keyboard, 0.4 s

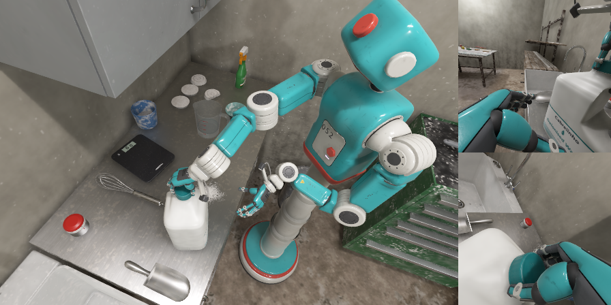R -86 586 316, 0 100 1, -100 0 7, 40, tips 13 4 83, 14 54 84, 2 54 83, -8 54 80, -18 55 72. L 77 651 325, -86 50 8, 10 0 100, 63, tips 10 8 81, 14 -69 82, 3 -70 83, -8 -70 80, -19 -69 68. Camera 1748, 5 79 61, 100 -7 0

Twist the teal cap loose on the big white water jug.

R> a1 r2 w1 q11 x15 thumb -2 0 0 L> a1 w2
